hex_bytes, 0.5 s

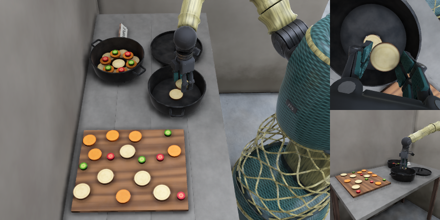R 75 1057 1013, 0 100 -1, 45 -1 -89, 60. Base. Camera 1993, 0 78 63, 100 0 0

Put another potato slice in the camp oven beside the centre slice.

A9B6498627FB7F97BC764800800800
